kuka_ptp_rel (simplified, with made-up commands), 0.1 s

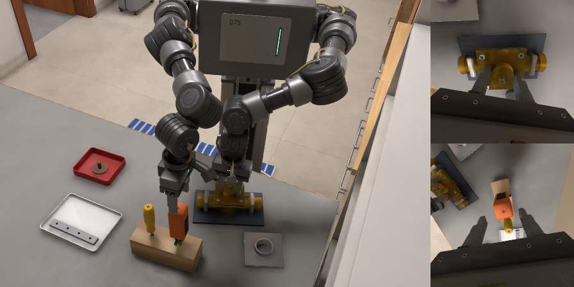R joints 110 -4 -139 40 -72 51 -123, 686 -160 264, 1 0 -100, 97 -23 1, 64. L joints 98 -9 -116 83 -63 11 -9, 496 -37 93, 1 0 -100, -20 -98 0, 43. Torso joints 749. Base. Camera 1359 -41 1094, -73 -4 -69, -9 100 3

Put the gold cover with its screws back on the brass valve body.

L: PTP_REL {A1 -0.16, A2 -0.05, A3 -0.13, A4 -0.26, A5 0.08, A6 -0.03, A7 -0.18}
L: GRIP(30.8)
